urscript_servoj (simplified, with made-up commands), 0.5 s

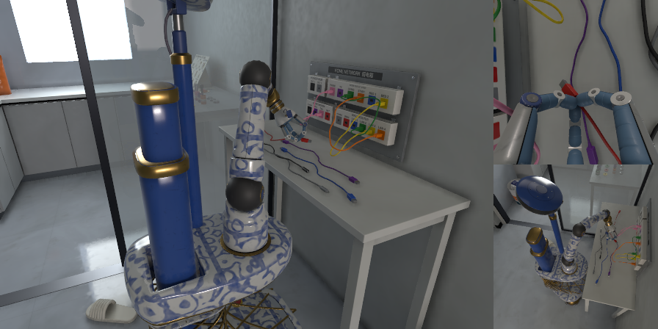R joints -50 18 8 94 -42 81 -69, 426 267 53, 46 -44 -77, -58 50 -64, 1, tips 0 -6 130, 9 4 133, -9 4 133. Torso joints 261. Base. Camera -255 -726 443, 37 84 -39, 91 -41 -1
servoj([-0.8654, 0.3139, 0.1482, 1.6319, -0.7290, 1.4164, -1.2093])
rq_move(253)
set_thumb([0.000, -0.006, 0.130])
set_index([0.009, 0.004, 0.133])
set_middle([-0.009, 0.004, 0.133])
set_torso([0.261])
set_base([0.000, 0.000, 0.0000])

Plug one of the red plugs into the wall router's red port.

servoj([-0.7120, -0.0198, 0.1181, 1.8973, -0.7698, 1.0010, -1.8756])
rq_move(255)
set_thumb([0.000, -0.002, 0.127])
set_index([-0.002, -0.001, 0.124])
set_middle([0.003, -0.002, 0.124])
